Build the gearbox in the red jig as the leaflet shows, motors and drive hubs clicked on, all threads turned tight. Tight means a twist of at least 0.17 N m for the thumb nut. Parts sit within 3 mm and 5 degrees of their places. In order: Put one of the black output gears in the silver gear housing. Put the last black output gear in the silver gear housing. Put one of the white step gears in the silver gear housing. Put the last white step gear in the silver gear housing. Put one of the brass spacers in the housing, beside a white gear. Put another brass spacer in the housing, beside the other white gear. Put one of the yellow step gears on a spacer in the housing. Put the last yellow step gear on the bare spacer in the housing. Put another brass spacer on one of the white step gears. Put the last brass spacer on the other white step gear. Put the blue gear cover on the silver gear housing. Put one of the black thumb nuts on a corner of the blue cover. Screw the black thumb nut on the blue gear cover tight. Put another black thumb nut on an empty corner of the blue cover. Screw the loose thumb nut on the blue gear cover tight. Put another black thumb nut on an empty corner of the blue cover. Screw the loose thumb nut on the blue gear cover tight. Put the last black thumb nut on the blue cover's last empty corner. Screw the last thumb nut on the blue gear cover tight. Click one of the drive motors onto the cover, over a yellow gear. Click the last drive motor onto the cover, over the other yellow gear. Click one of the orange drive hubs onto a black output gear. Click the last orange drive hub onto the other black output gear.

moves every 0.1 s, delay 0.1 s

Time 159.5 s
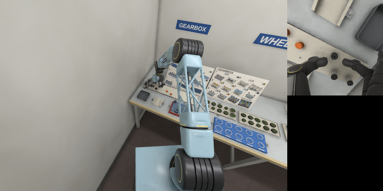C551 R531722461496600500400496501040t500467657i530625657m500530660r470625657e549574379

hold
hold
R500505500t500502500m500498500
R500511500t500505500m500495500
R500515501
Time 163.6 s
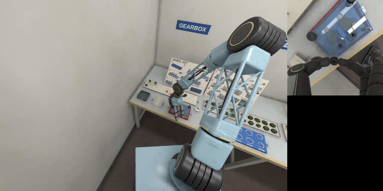C551 R564719391501600497533496406021t500475658i530610668m500518660r470611668e592547350

R500508501
R501507500
R501506500
R500504500501501499500
R499502500501506499500
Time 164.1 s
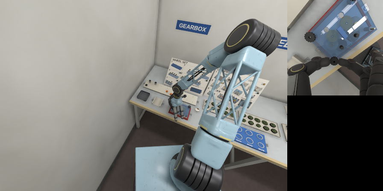C551 R564722392501600496533496406021t500475658i530610668m500518660r470611668e592549353

R499500500500512500500
R500500500500522500500
R500500500500531500500
R498500500500535500500
R499500500500536500500
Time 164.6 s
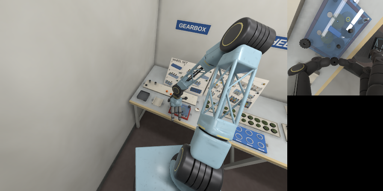C551 R564722392500600497504497400020t500475657i530610668m500519660r470611668e587548354

R499500500500536500500
R498500500499533500500
R499500501499521500500
hold
R500500500
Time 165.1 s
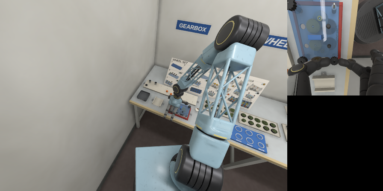C551 R563722392498600497450496414020t500475658i530610668m500519660r470611668e581546355

hold
hold
R500500500500499500500t500501500m500499500
R500500500500498500500t500499500m500501500
hold
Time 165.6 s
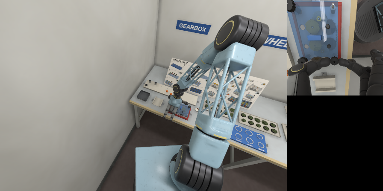C551 R563722392498600497450497414021t500475658i530610668m500519661r470611668e581546355

Rt500498500m500501500
R500497500501500499500m500501500
R500493500502501499500t500496500m500503500
R499490500502501499500t500494500i500505497m500509500r500505497
R499490499502501499500t500491500i500509493m500511499r500509493
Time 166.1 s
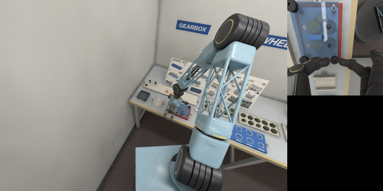C551 R563721392499600499450498413026t500472658i530610668m500522661r470611668e580545354

R498494496501501499500t500489504i500511492m500512500r500510492
R496497493t500488509i500509493m500512506r500509493
R495499492t500489513i500506495m500512511r500506495
R495500492t500488515i500503497m500510514r500504497
R496501492t500491511i500502498m500504510r500502498
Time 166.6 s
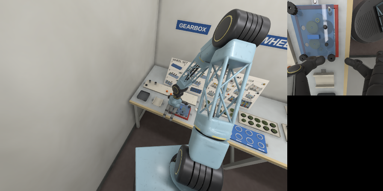C551 R562718389500600500449500414060t500457667i530623659m500540668r470623659e576541352

R497501495t500495506m500505507
R499500498t500497503m500503504
Rt500501500r500503497
Rt500502499r500505496
hold
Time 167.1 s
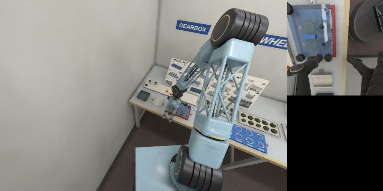C551 R561719387500600500449500414075t500449677i530624657m500547678r470621660e574540352

Rt500501499r500503497
R500500498
R503500490
R505501481
R502500476
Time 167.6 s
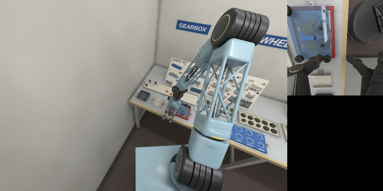C551 R561719385500600500449500414074t500449676i530624657m500547678r470625657e574540352

R495500477t500502500
R487500481t500505500
R480500488t500507500
R476500500t500508500
R475500510
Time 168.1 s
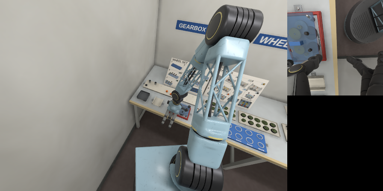C551 R558719376500600500447500415074t500450676i530624657m500547678r470625657e567538351

R483500519t500502500
R494500522t500498500
R505500520t500497500
R512500518t500494501
R520500510t500491501
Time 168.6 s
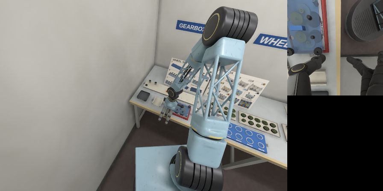C551 R553719384500600500449500414066t500458675i530624657m500547678r470625657e566539353

R524500502t500490501
R524500489t500492500
R516500482t500497500
R505500479
R496500479t500502500
